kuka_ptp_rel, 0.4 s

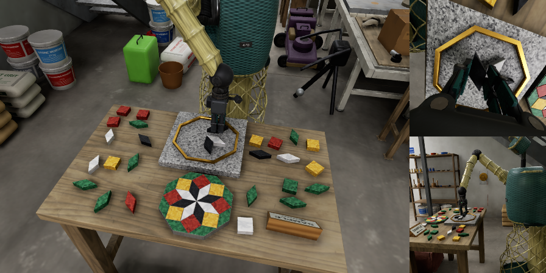R joints 137 24 25 123 117 40 -15, 604 -168 97, -1 -1 -100, 97 -25 0, 34. Torso joints 635. Base. Camera 1458 -282 852, -72 5 -69, 6 100 1

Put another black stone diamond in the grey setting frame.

PTP_REL {A1 -0.63, A2 -0.29, A3 -0.27, A4 -0.25, A5 -0.40, A6 -0.60, A7 0.69}
GRIP(24.1)
